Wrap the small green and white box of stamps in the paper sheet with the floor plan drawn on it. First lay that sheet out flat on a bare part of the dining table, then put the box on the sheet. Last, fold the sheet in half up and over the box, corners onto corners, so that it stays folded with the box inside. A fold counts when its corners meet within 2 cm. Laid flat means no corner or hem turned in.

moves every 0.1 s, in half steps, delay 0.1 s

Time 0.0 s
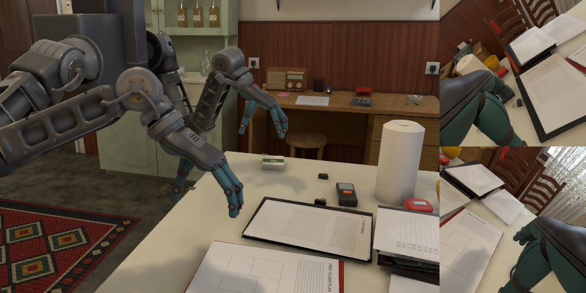C518 R489575408499600500595501470096t515488623i521606624m504606625r487607622e381556405 L525575517500600499405500531096t515512623i521394624m504394625r487393622e468596571

hold
R500496500 L500496500
R500486500e500486500 L500486500e500486500
R500472500e500472500 L500472500e498472500
R500460500e500460500 L500460500e500460500
R500452500e502456498 L500452500e504456497
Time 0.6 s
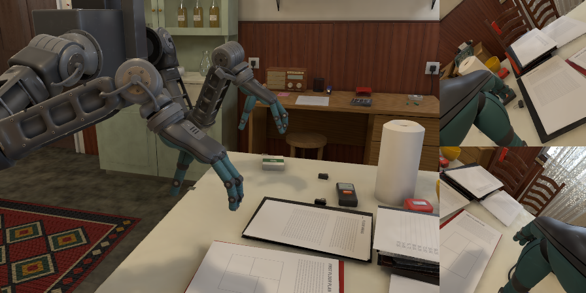C518 R489569408499600500595501470096t515488623i521606624m504606625r487607622e381551405 L525569517500600499405500531096t515512623i521394624m504394625r487393622e469591571

R500448500e502454498 L500448500e505454495
R500454500e502456500 L500454500e502456498
R500456500e500456500 L500456500e502456500
R500458500e500456500 L500458500e500456500
R500458500e500458500 L500458500e500458500
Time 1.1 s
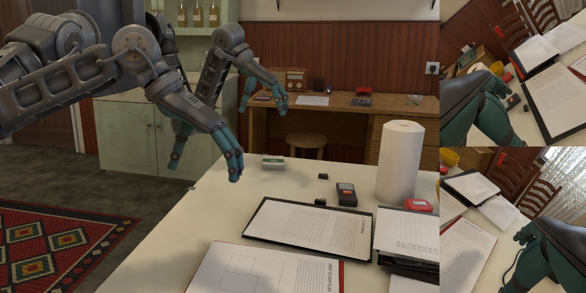C518 R489556408499600500595501470096t515488623i521606624m504606625r487607622e381539404 L525556517500600499405500531096t515512623i521394624m504394625r487393622e469579570

R500460500e500460500 L500460500e500460500
R500460500e500460500 L500460500e500460500
R500460500e500460500 L500460500e498460500
R500460500e500460500 L500460500e498460500
R500462500e500460500 L500462500e498460502
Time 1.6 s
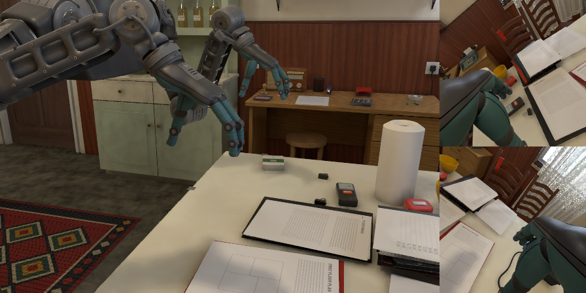C518 R489545408499600500595501470096t515488623i521606624m504606625r487607622e381528404 L525545517500600499405500531096t515512623i521394624m504394625r487393622e469568570

R500460500e500460500 L500460500e500458502
R500464500e498460502 L500464500e496460503
R500474500e496466503 L500474500e493464507
R500488500e498480502 L500488500e495480505
L500496500
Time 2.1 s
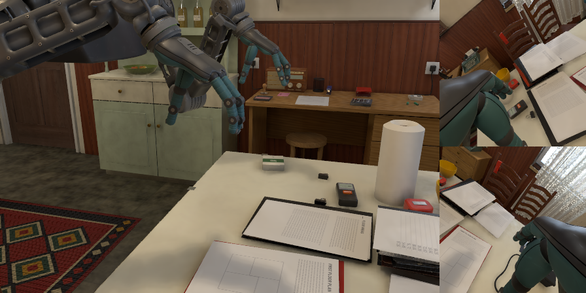C518 R489538408499600500595501470096t515488623i521606624m504606625r487607622e381519405 L525537517500600499405500531096t515512623i521394624m504394625r487393622e468559572

hold
R500496500
hold
hold
B497500506
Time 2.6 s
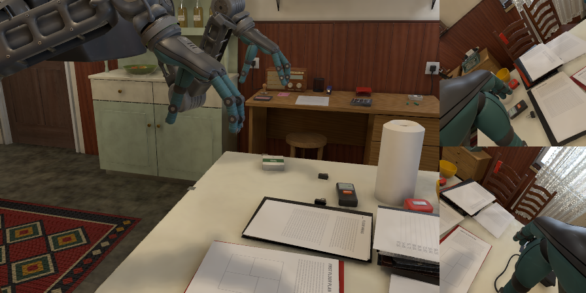C518 R489538408499600500595501470096t515488623i521606624m504606625r487607622e381519405 L525537517500600499405500531096t515512623i521394624m504394625r487393622e468559571

B489500520
B480500538
B472501553
B467502562
B466503566
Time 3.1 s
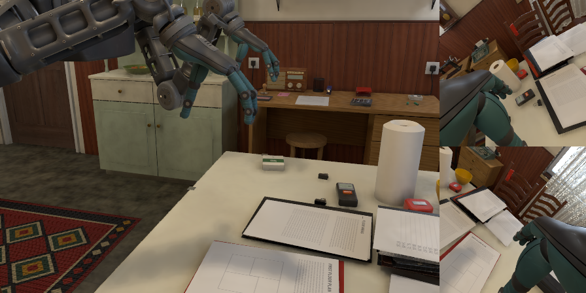C518 R497538424499600500599501485096t515488623i521606624m504606625r487607622e390519405 L516537537500600499401500517096t515512623i521394624m504394625r487393622e452559583

B468505563
B473506555
B480505541
B489503524
hold
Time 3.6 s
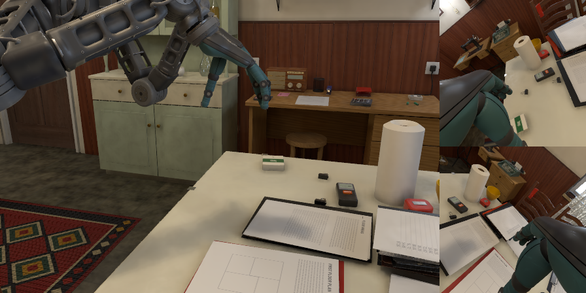C518 R503538447499600500600501502096t515488623i521606624m504606625r487607622e402519409 L502537562500600499400500499096t515512623i521394624m504394625r487393622e432559595

hold
hold
hold
hold
hold
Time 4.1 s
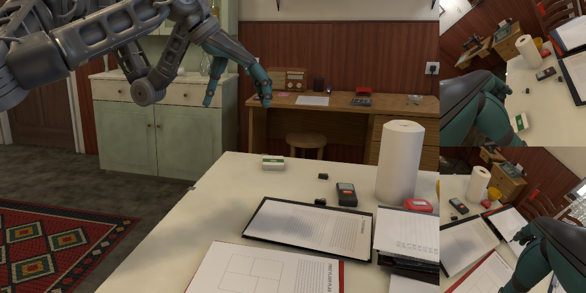C518 R504538446499600500600501502096t515488623i521606624m504606625r487607622e402519409 L503537561500600499400500499096t515512623i521394624m504394625r487393622e432559595

hold
Lt500503499i500496498m500499499
Lt499510495i500488494m500492496r500496498
Lt499517490i500481487m500484490r500492495
Lt501519486i500479485m500483488r500483489
Lt502514489m500485488r500481486
Lt501508493i500493493m500490492
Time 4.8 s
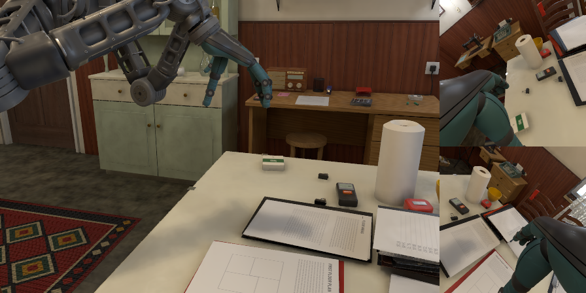C518 R504538446499600500600501502096t515488623i521606624m504606625r487607622e402519409 L503537561500600499400500499096t515531612i521375612m504377614r487380614e432559595

Lt497503497i500497497r500493494
Lt499501498r500497497
B501499500
B508497500
B522493500
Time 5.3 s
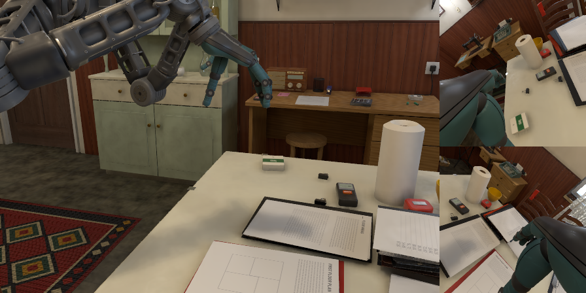C518 R504538446499600500600501502096t515488623i521606624m504606625r487607622e403519409 L503537561500600499400500499096t515536606i521370607m504370608r487369604e433559594

B536488500
B544485500
B543485500
B533489500
B517495500
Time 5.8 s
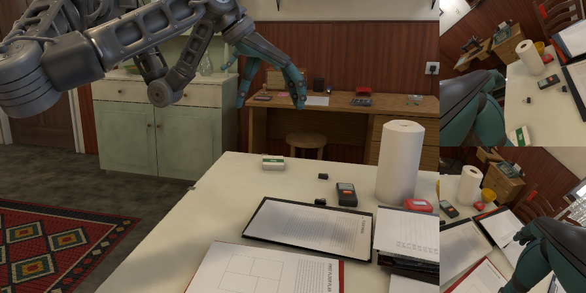C518 R524537440499600500600501502096t515488623i521606624m504606625r487607622e423519402 L523537555500600499400500499096t515536606i521370607m504370608r487369604e453559588

hold
hold
hold
hold
hold
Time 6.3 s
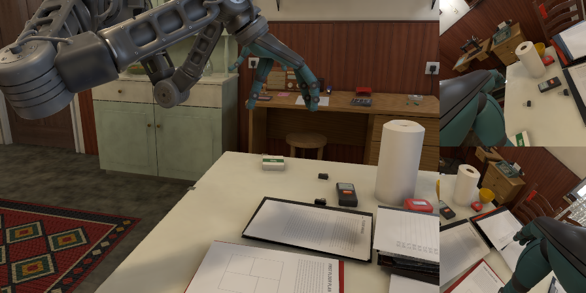C518 R526538439499600500600501502096t515488623i521606624m504606625r487607622e424519402 L525537554500600499400500499096t515536606i521370607m504370608r487369604e454559588

hold
R499518494500492500500 L503512507500492500500t500496505i500505505m500505505r500505505e501502518
R496536485500484500500 L509528518500484500500e500506540
R493560477500474500500 L514544528500474500500t500496504i500506505m500506505r500505504e498506556
R492574471500466500500 L517554535500466500500t500497503i500505504m500505504r500505504e489508547
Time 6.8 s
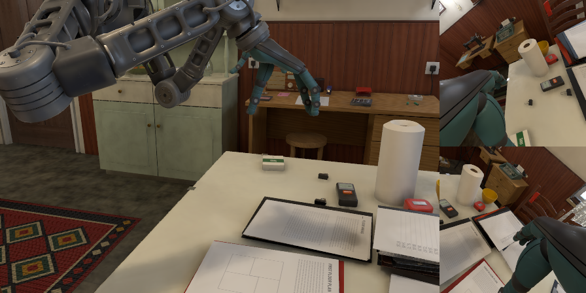C518 R525543437499600500599501510096t515488623i521606624m504606625r487607622e420523404 L526541557500600500400500491096t515533610i521375612m504374613r487374609e454560595

R493582467500464500500 L519560535500462500500t500497502e478512527
R493582467500464498500 L519562535500462500500t500497502e474512512
R493582467500462498500 L519562535500462500500i500502501
R493582469500462500500 L519562537500462498500t500497502i500504502m500503501
R493582467498464500500 L519560537500462498500t500499500i500500499m500501500
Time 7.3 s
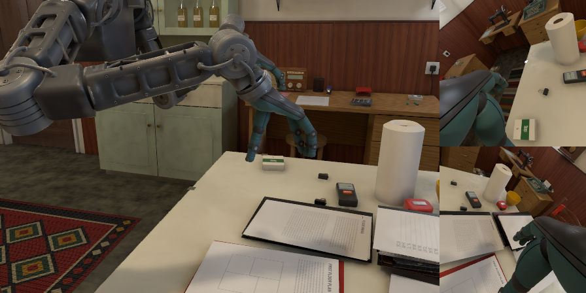C518 R524564429500600501590500543096t515488623i521606624m504606625r487607622e415528407 L531557566500600499410499457096t515528614i521379615m504378616r487378612e448562599

R493582467498464500500 L519560535502462500500i500499499
R493582467500462500500 L519560535502462500500
R495580467500462500500 L519562535500462500500
R493580469500462498500 L519562535500464500500t501500500m500499500
R492578471500464498500 L519560537500464500500
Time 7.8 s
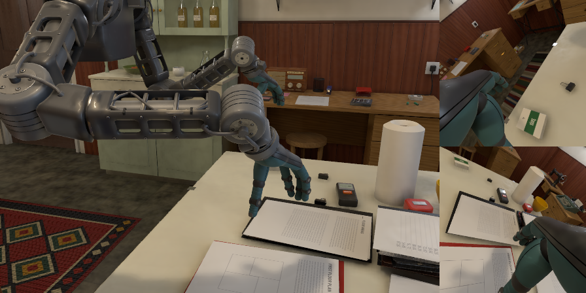C518 R522586420500600501571499571096t515488623i521606624m504606625r487607622e420531409 L536574576500600499430499428096t514527614i521379614m504379616r487378612e445563596

R494564475500470500500 L519558537500462498500e508498501
R497546481498478500500 L519560535500462498500e520494515
R500524490498488500500 L521560537500462500500e523494511
L519560537500462500500
L517560535500462500500e522492491
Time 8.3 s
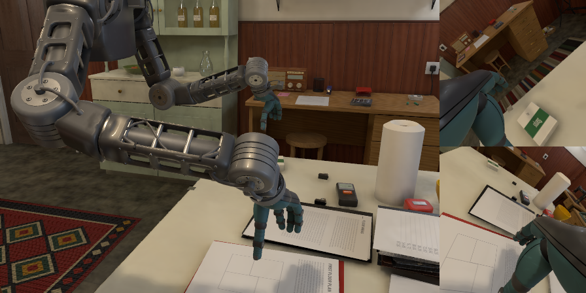C518 R521599415501600501555498584096t515488623i521606624m504606625r487607622e425534411 L542590586500600499459499409096t515527614i521379614m504378616r487378612e449562597

L517560535500464500500e529488506
L517562533500466500500e532486505
L514566528502470498500e530486504
L508572515500482498500e523490509
L505574509500494500500e513494508
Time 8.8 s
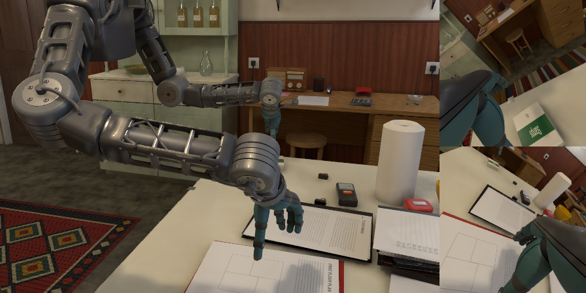C518 R521599415501600501555499584096t515488623i521606624m504606625r487607622e425534411 L546608593500600500489500401096t515527614i521379614m504378616r487378612e456559598

L501564506
L500546500
L500524498
hold
hold
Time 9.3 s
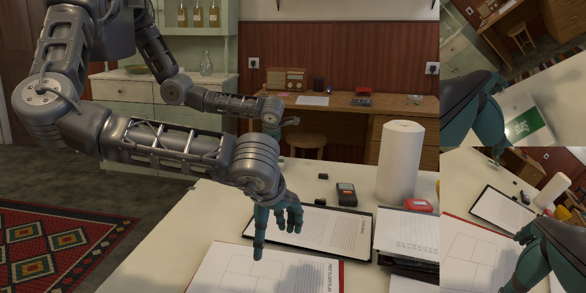C518 R521599415501600501555499584096t515488623i521606624m504606625r487607622e425534411 L546620594500600500490500401096t515527614i521379614m504378616r487378612e457558597

L500500500
hold
L500506500
L500510500500502500500
L500510500
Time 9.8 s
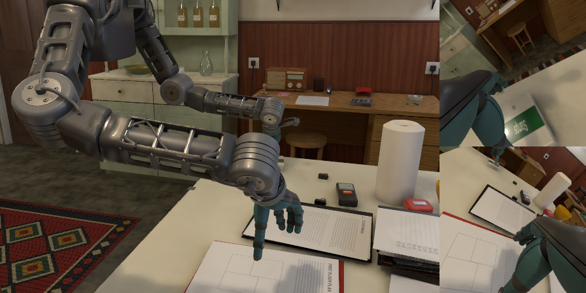C518 R521599415501600501555499584096t515488623i521606624m504606625r487607622e425534411 L546621594500600500489500401096t515527614i521379614m504378616r487378612e457558597

L500512500500502500500
L502512500
L500512500500502500500
L500510500
L500512500
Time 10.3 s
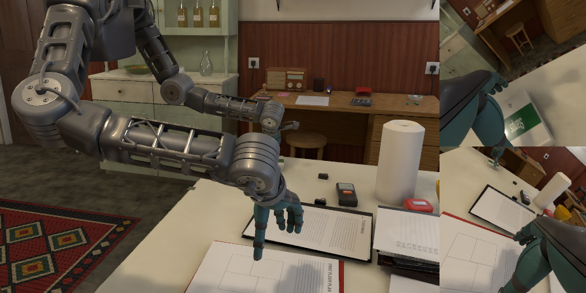C518 R521599415501600501555499584096t515488623i521606624m504606625r487607622e425534411 L546624594500600500488500401096t515527614i521379614m504378616r487378612e458558597

L500512500
R500500500 L500512500
L500512500
L500512500
L500510500
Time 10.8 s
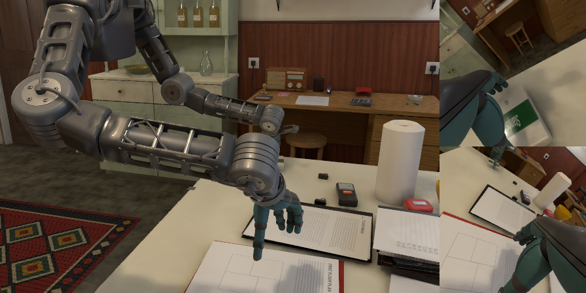C518 R521599415501600501555499584096t515488623i521606624m504606625r487607622e425534411 L546628594500600500488500401096t515527614i521379614m504378616r487378612e458558597

L500510500
L500512500
L500512500
L500510500
L500512500
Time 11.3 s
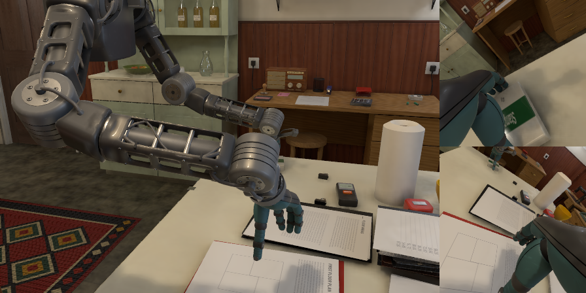C518 R521599415501600501555499584096t515488623i521606624m504606625r487607622e425534411 L546630594500600500488500401096t515527614i521379614m504378616r487378612e459557596

L500500500
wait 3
Lm500501500
hold
hold
L500490500
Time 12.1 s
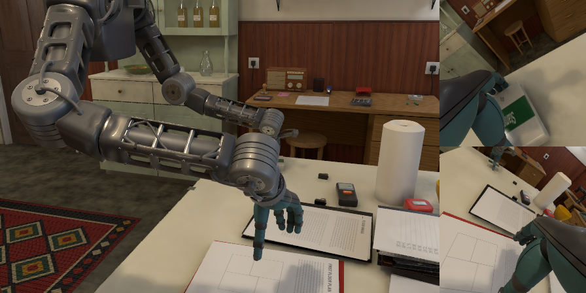C518 R521599415501600501555499584096t515488623i521606624m504606625r487607622e425534411 L546630594500600500488500401096t515527614i521379614m504379616r487378612e459557596

L500480500
L500482500
hold
hold
Lt500498501i500503502m500503502r500504503
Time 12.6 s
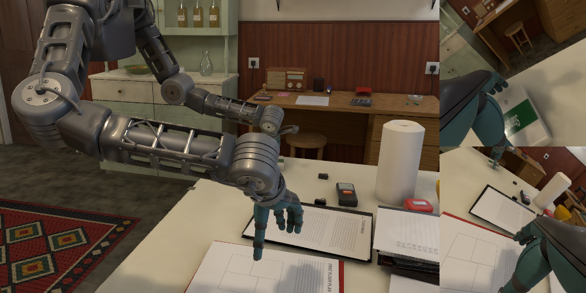C518 R521599415501600501555499584096t515488623i521606624m504606625r487607622e425534411 L546627594500600500488500401096t515527614i521379614m504379616r487378612e458558597

Lt500495503i500504503m500505503r500505504
Li500504503m500505503r500506504
Li500504503m500504503r500506504
Li500505503m500504503r500506503
Lt500499501i500505503m500504503r500505503
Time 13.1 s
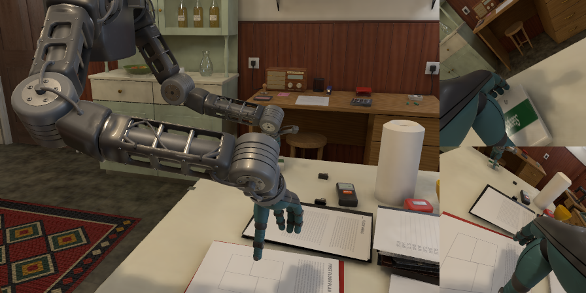C518 R521599415501600501555499584096t515488623i521606624m504606625r487607622e425534411 L546627594500600500488500401096t515521617i521385619m504385620r488386618e458558596

Lt500498502i500505503m500505503r500505503
Lt500497502i500504503m500505503r500504503
Lt500497502i500504503m500505503r500505502
Lt500494503i500506503m500505502r500506501
Lt500495503i500507503m500505501r500506500
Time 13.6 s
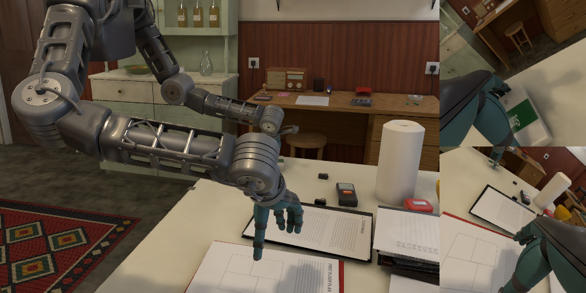C518 R521599415501600501555499584096t515488623i521606624m504606625r487607622e425534411 L546627594500600500488500401096t515517620i521392623m504393625r488394622e458558596

Lt500495503i500506502m500505500r500505500
Lt500500499i501500500m500505500r500505500
Li500499499m500505500r500505500
Li500498499m500505500r500505500
Lt500501500m500505500r500505500
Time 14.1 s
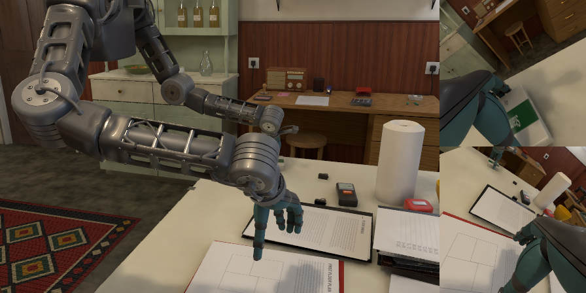C518 R521599415501600501555499584096t515488623i521606624m504606625r487607622e425534411 L546628594500600500488500401096t515516620i521395624m504401625r488402621e458558597

Lt500501499i500497499m500505500r500500501
Lm500505500r500499500
Lt500496501i500501500m500501500
Lt500491503i500504501
Lt500488504i500506502m500502500r500502500
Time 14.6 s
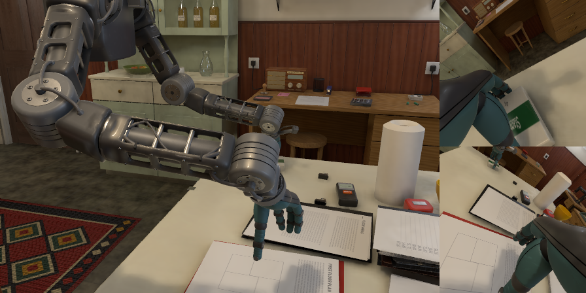C518 R521599415501600501555499584096t515488623i521606624m504606625r487607622e425534411 L546627594500600500488500401096t515515621i521394624m504403625r488402621e458558596

Lm500505501
Lt499492502i500505502m500510500r500504501
hold
Lt498492502
Lr500503500
hold
L498500500
R506510503 L498488500
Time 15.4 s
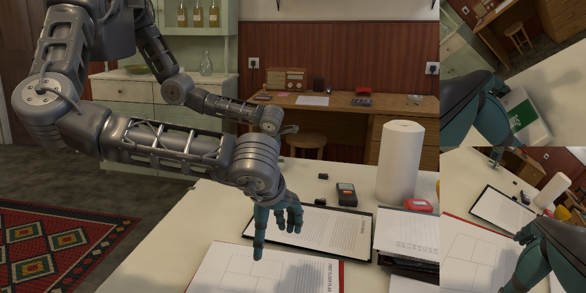C518 R521599415501600501555499584096t515488623i521606624m504606625r487607622e425534411 L546627594500600500488500401096t516512622i521397625m504402625r487403622e458558597

R515522506 L500470500
R525536510 L498446502t497493502m501509500
R535546511 L494430501
R538554514 L490444500500512500500
R538556514 L488470502500526500500
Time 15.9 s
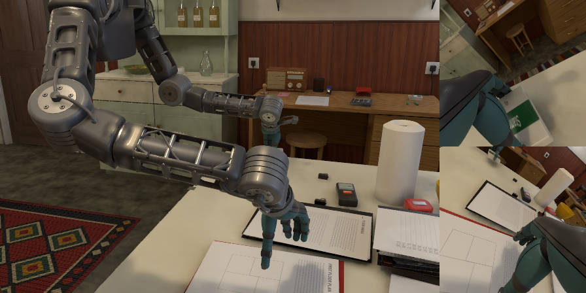C518 R527607417500600501555499584096t515488623i521606624m504606625r487607622e434539416 L545615594500600500487500401096t514515622i521398625m504403625r487403621e454560599

R536556514498500500500 L488488502500534500500t499489502i499501500m501507500e467512542
R536556514 L488494502500538500500e472508552
R532546513 L490494502500538500500e472506552
R525534510 L488494502500538500500t499493501i500503501m500510500r501504501
R512518502 L484498500500538500500
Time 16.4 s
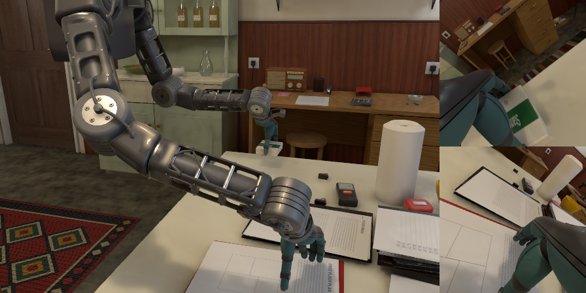C518 R536621420500600501555499584096t515488623i521606624m504606625r487607622e447543424 L542612595500600500456500410096t515511623i521397625m504402625r487402621e445562611

R504506501 L484498500500538500500
L486498502500538502500
L486498502500538502500t497495501m501510500r501503500
L484498502500538500500
L484498502498536500500
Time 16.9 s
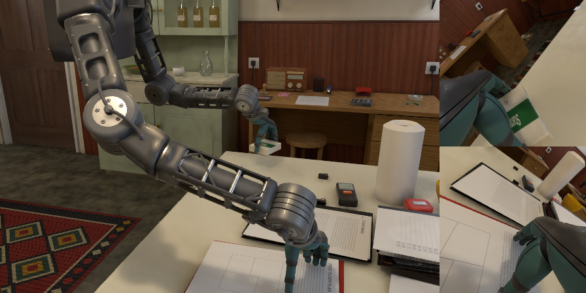C518 R537623421501600500555499583096t515488623i521606624m504606625r487607622e448543425 L538611595500600500427500432096t516512623i521397625m504402625r488402622e437562623

L483498504498536500500
L485496504500538500500i500504501r500504501
L484498502500538500500e484482554
L484498502500538500500
L483498504500538500500
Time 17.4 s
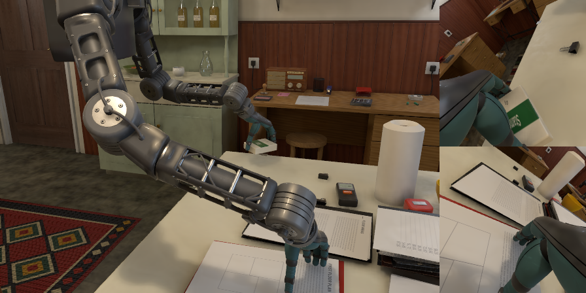C518 R537623420501600500555499583096t515488623i521606624m504606625r487607622e448544425 L533611596500600500408500461096t515512622i521398625m504402625r488402622e432558636

L483498504500536500500
L486498502498536500500
L486498502498538502500
L483498504500538502500
L483498504500538500500
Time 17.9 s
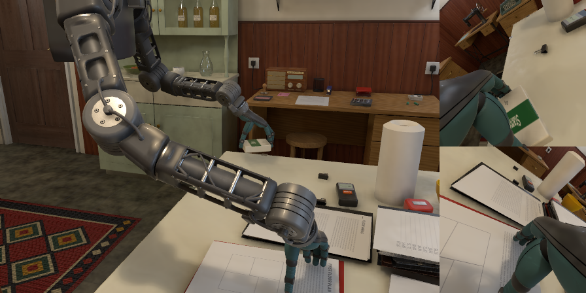C518 R537623420501600501555499583096t515488623i521606624m504606625r487607622e448544425 L529610596500600500400500495096t515512622i521398625m504402625r488402622e429551648

L484498502500538500500
L485496504500536500500
L488498502500530500500
L491498503500522500500
L496498501498514502500
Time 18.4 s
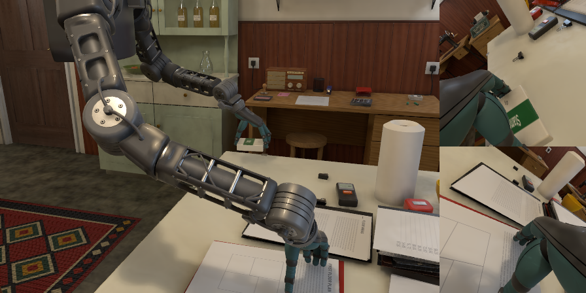C518 R537623421501600501555499583096t515488623i521606624m504606625r487607622e448544425 L525610597501600501404500527096t515512622i521398625m504402625r488402622e430543658

L498500500
L500500500500500500500
hold
L500500500
hold
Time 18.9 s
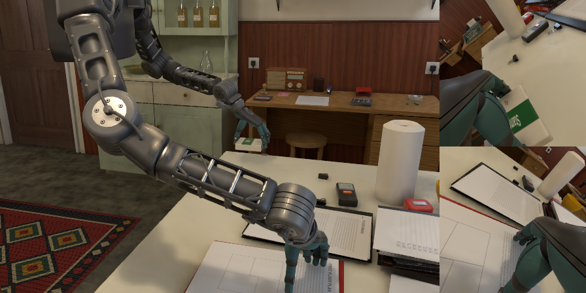C518 R537623420501600500555499583096t515488623i521606624m504606625r487607622e448544425 L524610597500600500405500531096t515512622i521398625m504402625r488402622e430542658

R500504500
R500510500
R500512500
R500512500
R500512500
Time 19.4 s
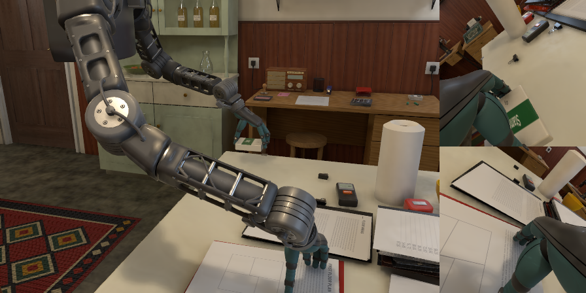C518 R537625420501600501555499583096t515488623i521606624m504606625r487607622e449544426 L524610597500600500405500530096t515512622i521398625m504402625r488402622e430542658

R500500500
hold
hold
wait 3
R500506500
R500512500
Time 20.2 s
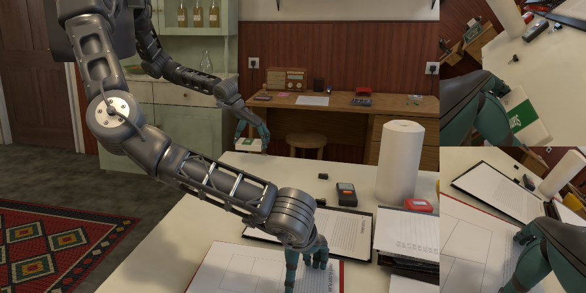C518 R537625420501600501555499583096t515488623i521606624m504607625r487607622e449544426 L524610597500600500405500530096t515512622i521398625m504402625r488402622e430542658

R498512502
R495512503m499499501
R483512506497502504500
R471512508499504504500
R454512513500504502500
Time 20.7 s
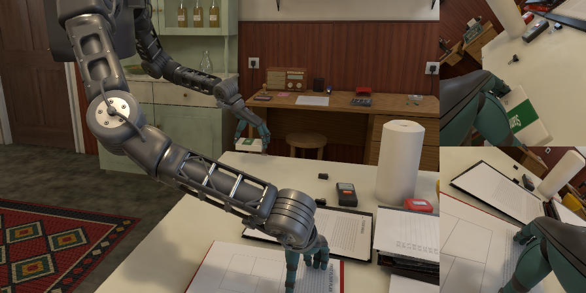C518 R536625421501600501556499583096t515488623i521606624m503608625r487607622e446545425 L525610597500600500405500530096t515512622i521398625m504402625r488402622e430542658

R439512515498506502500m501497501
R431512516499506504500
R431512514499508504500t502500500
R433512512500514502500m502496502
R432512510500518502500t503500500
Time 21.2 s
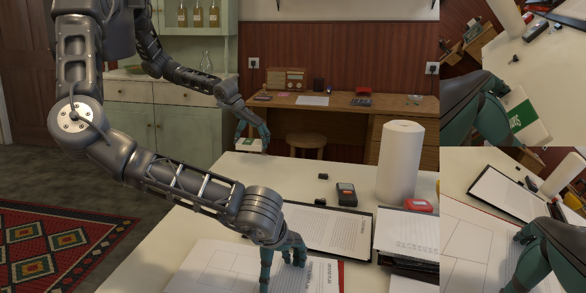C518 R523625424502600500561499579096t514488623i521606624m503609625r487607622e427545421 L525610597500600500405500530096t515512622i521398625m504402625r488402622e430542658

R430512508499520504500m502495502
R430512506499522504500m502494501
R430512506499522504500
R432512506499522504500m502493501
R443512506499518504500
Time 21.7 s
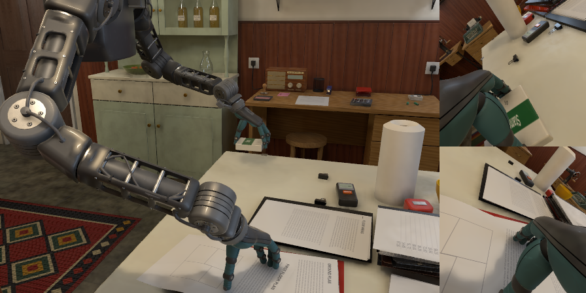C518 R507625425502600500576498565096t515487623i521606624m504608625r487607622e407542420 L525610597500600500405500530096t515512622i521398625m504402625r488402622e430542658

R457512504499512504500m501493502
R473512504499506504500m501492502
Rt501501500m500492502
Rt501502500
Rm500491502
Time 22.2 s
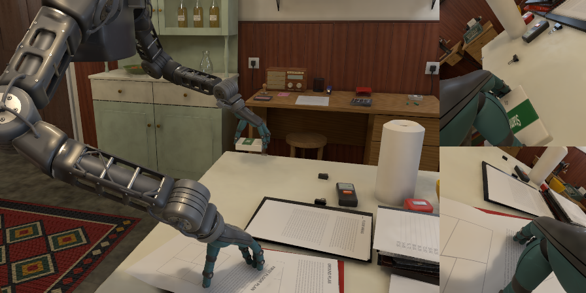C518 R501625426502600500581498559096t515487622i521606624m505608625r487607622e401541420 L525610597500600500405500530096t515512622i521398625m504402625r488402622e430542658

R492512501499500504500t501503501
Rt501504501
Rt501505501
Rt501506502m500491502
Rt500504501m500490502
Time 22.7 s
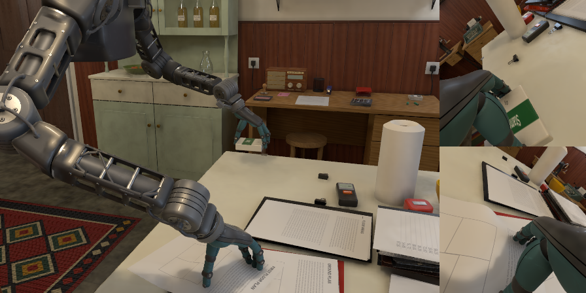C518 R500625425502600500581498559096t516489623i521606624m505608625r487607622e401541420 L525610597500600500405500530096t515512622i521398625m504402625r488402622e430542658

hold
Rt500503500
hold
Rm500490502
hold
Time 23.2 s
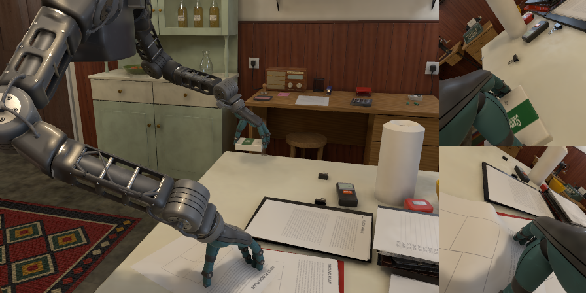C518 R501625426502600500580498559096t516490623i521606624m504607625r487607622e401541420 L525610597500600500405500530096t515512622i521398625m504402625r488402622e430542658

Rt499502501
Rm500490502
hold
Rt499503500
hold
R492514501499500504500m500490501
R490508500
